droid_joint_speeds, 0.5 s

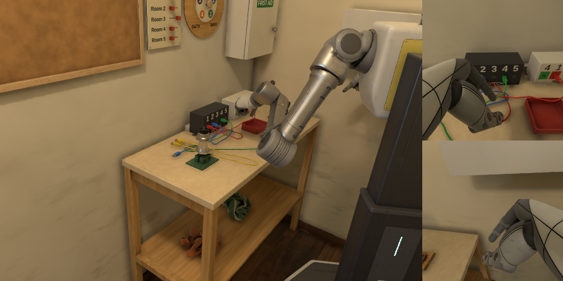R joints 28 8 -54 124 -16 -102 107, 544 41 1083, 37 53 -77, 82 -57 0, 9, tips 16 32 134, 17 69 136, 6 47 80, -11 43 72. L joints -28 29 7 133 -2 -67 95, 401 508 969, 55 -18 -81, -32 -95 -1, 11, tips 15 -31 134, 17 -70 135, 7 -47 80, -11 -43 71. Torso joints 851. Base. Camera -1052 564 1511, 90 7 -43, 10 -99 5

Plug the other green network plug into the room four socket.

[0.00, 0.00, 0.00, 0.00, 0.00, 0.00, 0.00, 0.91, 0.000, 0.000, 0.000, 0.000, 0.000, 0.000, 0.000, 0.000, 0.000, 0.000, 0.000, 0.000, -0.37, 0.35, 0.02, 0.01, 0.51, 0.64, -0.40, 0.89, 0.000, 0.000, 0.000, 0.000, 0.000, 0.000, 0.000, 0.000, 0.000, 0.000, 0.000, 0.000, -0.002, 0.000, 0.000, 0.000]
